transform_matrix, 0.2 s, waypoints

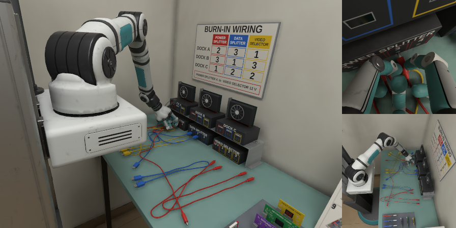R 609 380 815, 59 -22 -78, -80 -33 -51, 19, tips 0 -4 139, 19 1 142, 16 22 108, 12 -17 93, -25 -8 108. Base. Camera -40 -470 1305, 55 75 -36, 82 -58 6
matrix: 0.142 -0.797 0.588 0.609 -0.919 -0.326 -0.221 0.380 0.368 -0.509 -0.778 0.815; gripper: 0.019; thumb: 0.000 -0.004 0.139; index: 0.019 0.001 0.142; middle: 0.016 0.022 0.108; ring: 0.012 -0.017 0.093; little: -0.025 -0.008 0.108
base: 0.000 0.000 0.000

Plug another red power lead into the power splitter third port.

matrix: 0.142 -0.797 0.587 0.614 -0.918 -0.327 -0.222 0.380 0.369 -0.507 -0.779 0.815; gripper: 0.018; thumb: 0.000 0.003 0.133; index: 0.003 -0.007 0.135; little: -0.026 -0.009 0.109
